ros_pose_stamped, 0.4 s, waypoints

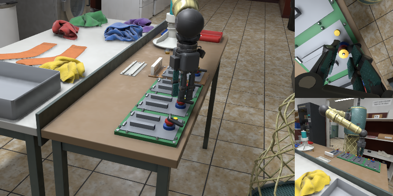R 637 -64 65, 0 0 -100, -12 99 0, 29. Camera 1073 864 515, -29 -86 -42, -95 30 5
pose: {position: {x: 0.6370, y: -0.0644, z: 0.0648}, orientation: {x: 0.062, y: -0.998, z: 0.000, w: 0.001}}
gripper: {position: 0.0290}

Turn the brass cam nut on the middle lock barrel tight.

pose: {position: {x: 0.6375, y: -0.0641, z: 0.0654}, orientation: {x: 0.379, y: -0.926, z: 0.000, w: 0.001}}
